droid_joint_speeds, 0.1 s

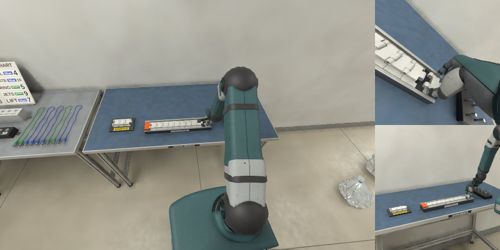R joints 11 52 107 -19 0, 630 -96 911, 5 -1 -100, 98 -20 5, 24, tips 15 20 125, 15 72 125, 6 45 62. Torso joints 768. Base. Camera 14 159 1713, 60 -12 -79, -19 -98 0

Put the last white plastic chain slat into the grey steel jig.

[-0.07, 0.00, -0.07, 0.22, 0.05, 0.91, 0.000, 0.000, 0.000, 0.000, 0.000, 0.000, 0.000, 0.000, 0.000, 0.000, 0.000, 0.000, 0.00]
